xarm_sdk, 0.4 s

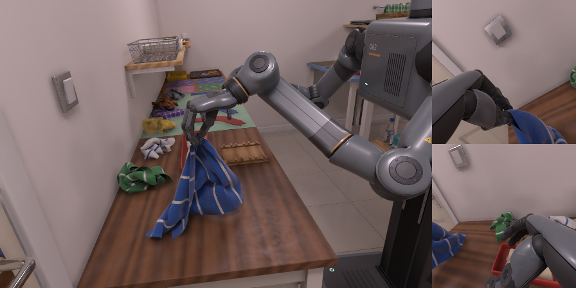R 601 -230 983, -1 77 -64, 100 2 0, 69, tips 17 4 123, 27 90 125, 6 90 124, -17 91 121. L 672 145 1065, 35 2 -93, -92 -14 -35, 0, tips 16 -38 125, 24 -53 126, 6 -51 125, -13 -48 121. Base. Camera 632 783 1325, -1 -91 -41, -100 5 -8
right.set_servo_cartesian([601.0, -230.3, 983.3, 179.7, -50.4, 91.3])
right.set_gripper_position(613)
right.move_thumb(17.0, 4.0, 123.3)
right.move_index(27.5, 89.6, 124.8)
right.move_middle(5.6, 89.9, 124.3)
right.move_ring(-16.5, 90.7, 121.3)
left.set_servo_cartesian([671.9, 145.1, 1065.1, -159.3, -2.0, -81.9])
left.set_gripper_position(0)
left.move_thumb(16.0, -38.0, 125.0)
left.move_index(24.0, -52.8, 125.6)
left.move_middle(5.6, -51.4, 125.4)
left.move_ring(-12.6, -47.6, 121.2)
base.move(0.0, 0.0, 0.0)

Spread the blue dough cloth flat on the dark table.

right.set_servo_cartesian([575.7, -197.7, 990.9, 180.4, -65.2, 90.6])
right.move_thumb(17.0, 3.9, 123.3)
right.move_index(27.6, 89.4, 124.7)
right.move_middle(5.6, 89.2, 124.3)
right.move_ring(-16.9, 90.5, 121.3)
left.set_servo_cartesian([640.6, 133.2, 1126.2, -153.3, -1.2, -84.7])
left.move_thumb(20.2, -70.7, 110.5)
left.move_index(21.8, -33.3, 117.1)
left.move_middle(5.6, -42.0, 120.6)
left.move_ring(-13.1, -48.1, 121.2)
